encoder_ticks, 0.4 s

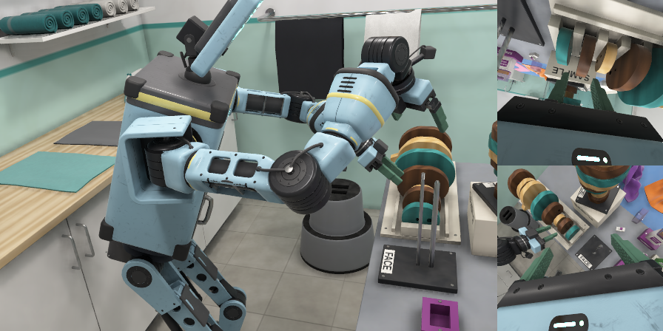R joints 110 34 -51 86 -100 94 8, 612 -178 381, 44 37 -82, 64 -77 0, 110. L joints 93 24 -79 100 32 -68 63, 615 24 138, 71 -25 -66, 29 96 -4, 42. Torso joints 447. Base. Camera 340 -1202 765, -11 90 -42, 99 7 -10
3304,2436,1471,3022,906,3114,2137,110,3101,2321,1149,3183,2411,1274,2769,42,447,0,0,2048

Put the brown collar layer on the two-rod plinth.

3304,2436,1471,3022,906,3114,2137,110,3105,2303,1140,3164,2436,1238,2753,42,447,0,0,2048
